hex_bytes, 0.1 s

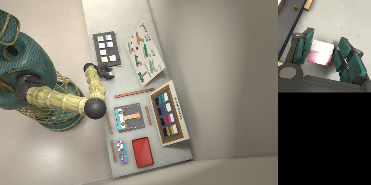R -124 1566 699, 58 79 21, 32 1 -95, 54. Base. Camera 1601, 7 94 33, 100 -7 0

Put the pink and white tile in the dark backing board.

800800800800800800A4A800800800
